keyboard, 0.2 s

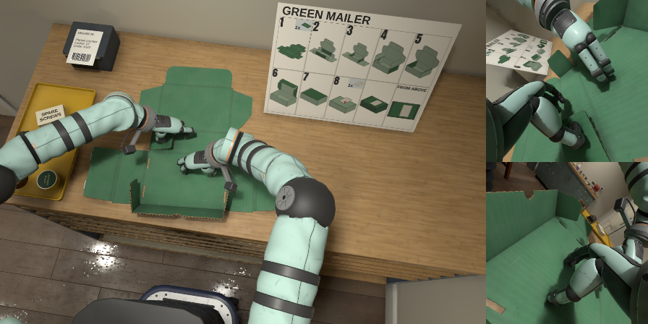R -111 936 316, -1 100 0, -99 -1 14, 60, tips 13 2 104, 18 73 105, 3 75 105. L -176 927 409, 3 100 1, -98 3 -21, 27, tips 15 -11 91, 13 -66 92, 5 -37 62. Base. Camera 950, 0 94 35, 100 0 0

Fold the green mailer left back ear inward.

R> x2 L> x2
